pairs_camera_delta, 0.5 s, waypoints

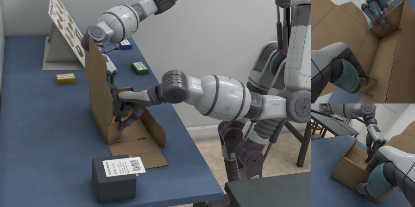R -176 -28 1734, 6 98 17, 36 14 -92, 0, tips 22 45 152, 24 71 154, 9 57 78. L -123 74 1546, -44 85 29, 82 51 -26, 0, tips 21 -50 152, 25 -66 155, 9 -56 78. Base. Camera 877, 6 -87 -49

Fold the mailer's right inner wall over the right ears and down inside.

R: position x=+0 y=+18 z=+9 rotation rx=+14.0 ry=-1.4 rz=+4.2 thumb thumb_x=+0 thumb_y=+5 thumb_z=-2 index index_x=+1 index_y=-6 index_z=-2 middle middle_x=+0 middle_y=-1 middle_z=+2 | L: position x=-2 y=+1 z=+1 rotation rx=+0.3 ry=+0.2 rz=-0.1 grip=+1 thumb thumb_x=+15 thumb_y=-27 thumb_z=-11 index index_x=+7 index_y=+32 index_z=-16 middle middle_x=+0 middle_y=+0 middle_z=+0 | base forward=+0 left=+0 turn_left=+0.0
